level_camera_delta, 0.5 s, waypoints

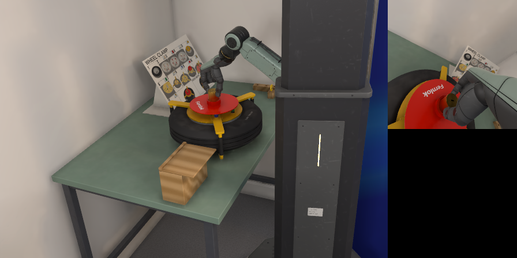R 19 695 1597, 1 100 1, -68 0 73, 19, tips 20 30 149, 20 82 150, 8 54 75, -14 51 67. Base. Camera 1647, -4 47 88, 100 8 0

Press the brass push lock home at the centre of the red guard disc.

R500510500500500500485t505542484i507461484m500500500r500499501 B500500500
